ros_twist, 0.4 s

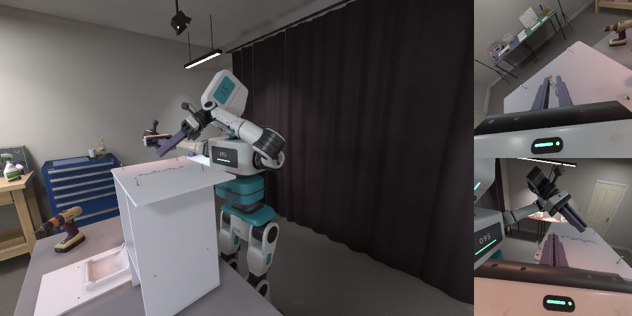R 387 -75 571, 0 99 -11, 100 0 0, 2. L 508 70 574, 81 -18 -56, -43 -83 -35, 18. Base. Camera 807 771 703, -68 -70 -22, -71 71 -3

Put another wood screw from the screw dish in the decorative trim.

right_twist: {linear: {x: -0.081, y: 0.006, z: -0.061}, angular: {x: -0.02, y: 0.00, z: 0.02}}
right_gripper: {position: 0.000}
left_twist: {linear: {x: 0.000, y: 0.000, z: 0.000}, angular: {x: 0.00, y: 0.00, z: 0.00}}
left_gripper: {position: 0.018}
cmd_vel: {linear: {x: 0.000, y: 0.000}, angular: {z: 0.000}}
